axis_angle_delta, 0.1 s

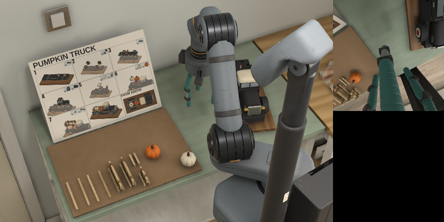R 533 -64 171, 0 -1 -100, 5 -100 1, 80. Base. Camera -516 731 1519, 58 -36 -73, -55 -83 -2

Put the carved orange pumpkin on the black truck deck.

position: 0.4 5.2 -1.1; rotation: 0.70 -0.66 0.29 0.3
base: 0.0 0.0 0.0
